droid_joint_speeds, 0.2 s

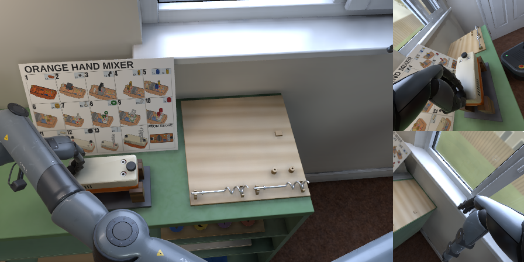R joints 25 90 27 107 -89 104 -157, 421 -331 405, 0 0 -100, 100 0 0, 96, tips 17 -13 122, 29 106 123, 6 107 125, -18 107 121. L joints 82 65 -84 31 140 -96 -96, 608 484 155, 0 0 -100, -17 99 0, 16, tips 18 -30 123, 25 -63 125, 6 -61 124, -13 -42 57. Torso joints 601. Camera 104 381 1011, 48 -24 -84, -41 -91 4

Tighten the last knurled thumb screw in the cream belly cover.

[0.00, -0.01, 0.00, -0.01, -0.01, 0.00, -0.01, 0.00, 0.000, 0.000, 0.000, 0.000, 0.000, 0.000, 0.000, 0.000, 0.000, 0.000, 0.000, 0.000, 0.00, -0.01, 0.01, -0.01, -0.01, 0.00, 0.00, 0.98, -0.006, 0.015, 0.006, 0.000, -0.012, 0.001, 0.000, -0.010, 0.000, -0.001, -0.009, -0.007, 0.000]
